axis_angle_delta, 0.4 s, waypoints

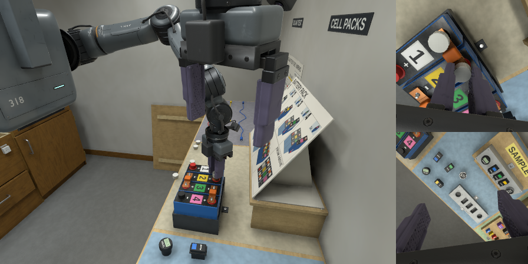R 603 -217 453, 2 6 -100, 85 -53 -1, 94. L 557 91 134, 0 0 -100, 70 -71 0, 22. Base. Camera 621 -468 563, -19 87 -45, 98 20 -2

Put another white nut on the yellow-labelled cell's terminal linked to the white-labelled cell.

right position: 0.0 0.0 0.0
left position: 0.2 0.1 -0.2; rotation: 0.00 -0.01 -1.00 54.9; gripper: 1.6
base: 0.0 0.0 0.0
